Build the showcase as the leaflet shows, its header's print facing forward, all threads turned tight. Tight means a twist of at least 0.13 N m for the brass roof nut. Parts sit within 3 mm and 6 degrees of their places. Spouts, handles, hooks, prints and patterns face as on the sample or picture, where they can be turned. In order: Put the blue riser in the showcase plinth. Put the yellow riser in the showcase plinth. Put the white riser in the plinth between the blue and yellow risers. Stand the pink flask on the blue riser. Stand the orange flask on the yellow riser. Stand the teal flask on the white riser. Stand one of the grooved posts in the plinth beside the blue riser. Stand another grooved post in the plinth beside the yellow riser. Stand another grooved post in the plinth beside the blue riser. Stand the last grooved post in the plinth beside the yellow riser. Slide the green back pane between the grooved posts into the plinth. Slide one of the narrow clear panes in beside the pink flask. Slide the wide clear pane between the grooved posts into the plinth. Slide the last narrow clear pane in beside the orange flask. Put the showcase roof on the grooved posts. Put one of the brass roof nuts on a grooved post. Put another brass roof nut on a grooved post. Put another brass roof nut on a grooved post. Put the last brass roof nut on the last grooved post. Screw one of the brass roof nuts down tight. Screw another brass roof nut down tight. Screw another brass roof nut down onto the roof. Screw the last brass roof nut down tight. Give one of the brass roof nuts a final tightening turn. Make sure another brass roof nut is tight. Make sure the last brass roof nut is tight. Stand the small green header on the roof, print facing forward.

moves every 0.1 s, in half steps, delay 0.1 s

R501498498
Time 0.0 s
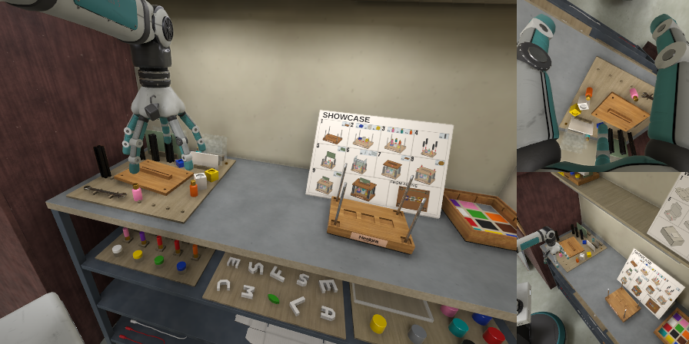C527 R444558380500600500423500564158t500410647i585472647m553573647r447573647l415472647e434489279

R500496497
R500490497e500490500
R501478496e500480500
R502470497e500470500
R501462498e500464500
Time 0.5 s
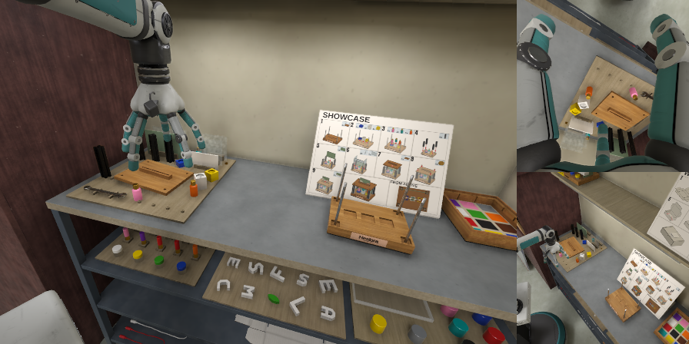C527 R444556380500600500423500564158t500410647i585472647m553573647r447573647l415472647e434487278

R501454498e500460500
R500448497e500460500
R500452497e500460500
R501456498e500460500
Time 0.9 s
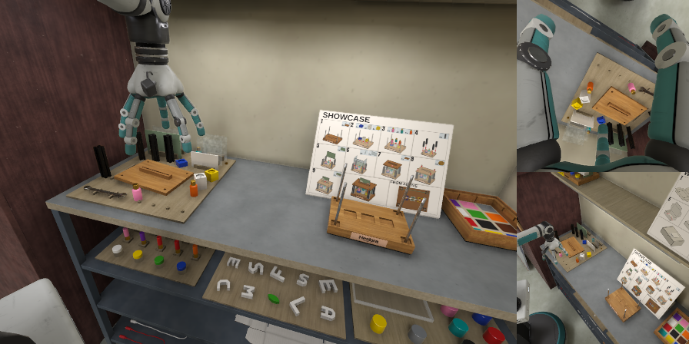C527 R444546380500600500423500564158t500410647i585472647m553573647r447573647l415472647e434478278

R502460497e500460500
R502460497e500460500
R500458497e500460500
R500458497e500460500
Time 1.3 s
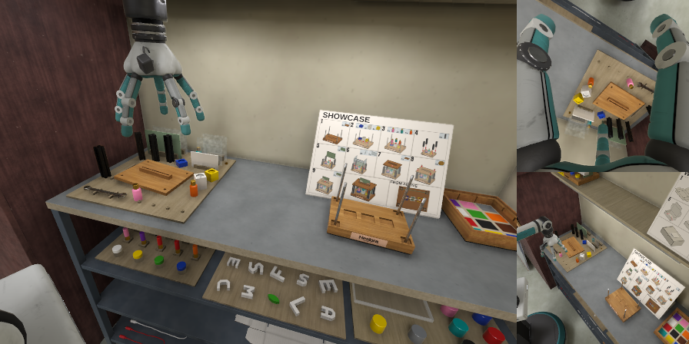C527 R445537380500600500423500564158t500410647i585472647m553573647r447573647l415472647e434470278

R500458497e500460500
R502460497e500460500
R501460498e500460500
R501458498e500460500
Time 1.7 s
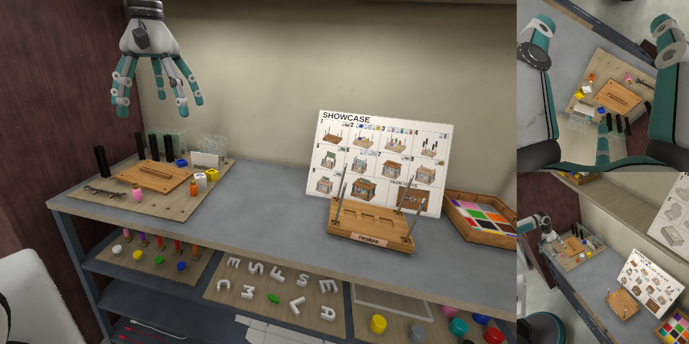C527 R444529380500600500423500564158t500410647i585472647m553573647r447573647l415472647e434461278

R500458497e500460500
R501460496e500460500
R501460496e500460500
R502458497e500460500
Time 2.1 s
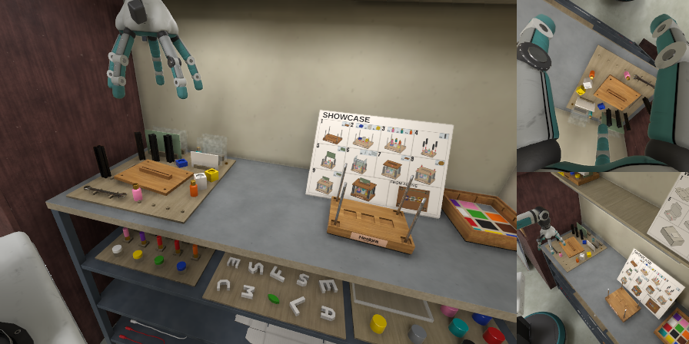C527 R444520380500600500423500564158t500410647i585472647m553573647r447573647l415472647e434452278

R501456498e500460500
R501458498e500460500
R500460497e500460500
R501460496e500460500
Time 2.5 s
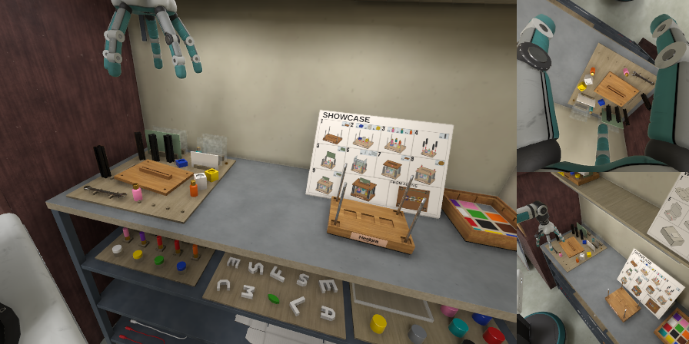C527 R444512380500600500423500564158t500410647i585472647m553573647r447573647l415472647e434443278

R501460496e500460500
R502458497e500460500
R501458498e500460500
R500462497e499460502
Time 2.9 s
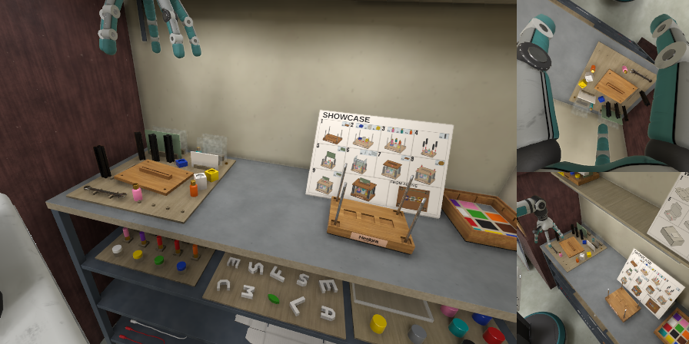C527 R444502380500600500423500564158t500410647i585472647m553573647r447573647l415472647e434434278

R500470497e499460502
R502480497e500470500
R502488497e500486500
hold
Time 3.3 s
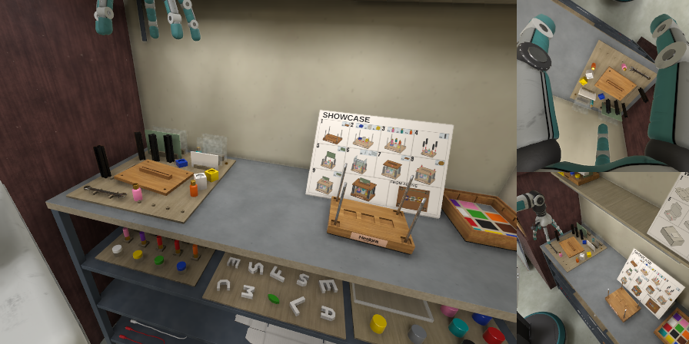C527 R444496380500600500423500564158t500410647i585472647m553573647r447573647l415472647e434426279

hold
hold
R501498498
R505508503t500504500i496501500m498497500r502497500l504501500
R510520510t500507500i493502500m496494500r504494500l507502500
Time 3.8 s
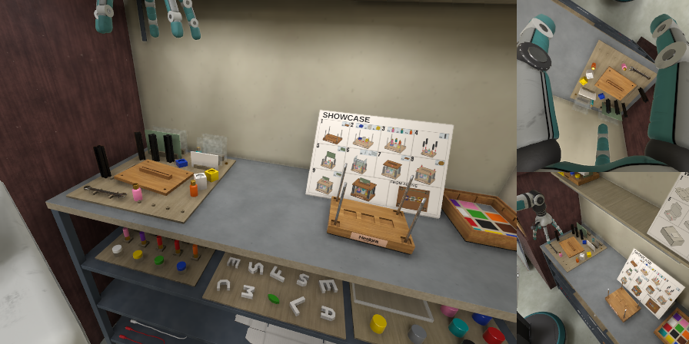C527 R444496380500600500423500564158t500410647i585472647m553573647r447573647l415472647e434426279

R521540522500502500500t500510500i491503500m494492500r506492500l509503500
R530558537500504500500t500510500i491503500m494492500r506492500l509503500
R538576547500506500500t500509500i490503500m494492500r506492500l510503500
R542586555502506501500t500506500i490504500m494491500r506491500l510504500
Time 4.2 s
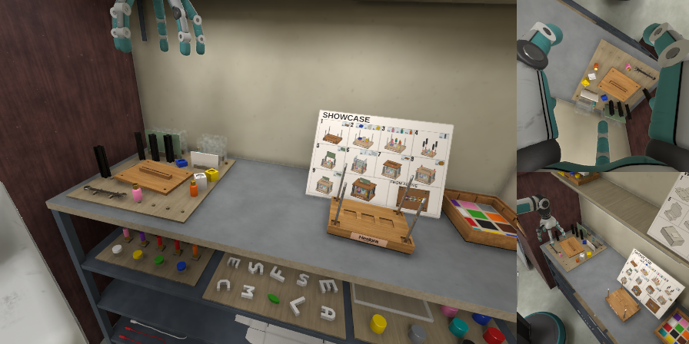C527 R448504385500600500424500565142t500421647i576475647m547564647r453564647l424475647e435427286

R544588556503506500500t500505500i490504500m494491500r506491500l510504500
R543588553501504498500t500505500i490504500m494491500r506491500l510504500
R543588553501504498500t500506500i490503500m493491500r507491500l510503500
R544588556503506500500t500507500i489503500m493491500r507491500l511503500
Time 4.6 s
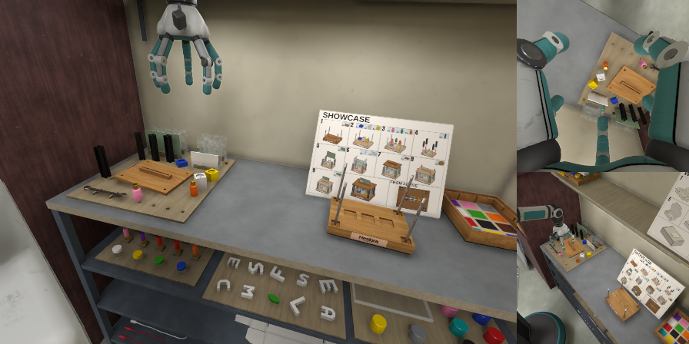C527 R457524398500600499427500568120t500429647i564480647m539554647r461554647l436480647e439432302

R544588556503506500500t500508500i489503500m493491500r507491500l511503500
R545588554501506498500t500509500i489503500m493491500r507491500l511503500
R543588553501506498500t500509500i489504500m493491500r507491500l511504500
R544586551503506500500t500509500i489504500m493491500r507491500l511504500
